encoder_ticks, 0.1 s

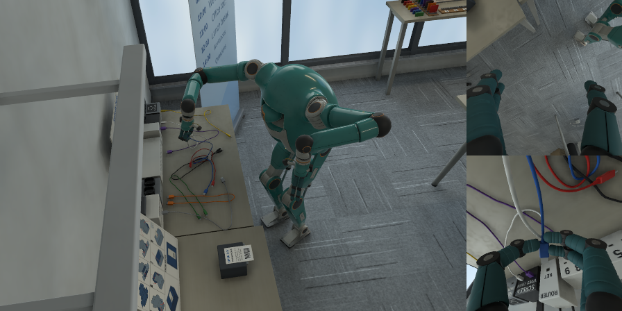R joints 65 67 -43 109 69 -101 22, 480 -309 840, 6 -17 -98, 88 47 -3, 8, tips 0 -15 129, 12 7 130, -12 13 131. L joints 83 122 -60 126 -68 82 -122, 332 422 995, 1 1 -100, -86 -51 -1, 126, tips 0 75 145, 12 -74 147, -12 -74 147. Torso joints 430. Base. Camera 1191 1276 2312, -39 -62 -69, -82 57 -5
2789,2811,1561,3289,2830,902,2302,8,0,-15,129,12,7,130,-12,13,131,2997,3436,1366,3482,1272,2983,665,126,0,75,145,12,-74,147,-12,-74,147,430,0,0,2048

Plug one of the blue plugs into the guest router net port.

2787,2824,1569,3293,2840,905,2285,0,0,-9,126,12,3,127,-12,7,128,2997,3436,1366,3482,1272,2983,665,126,0,75,145,12,-74,147,-12,-74,147,430,0,0,2048
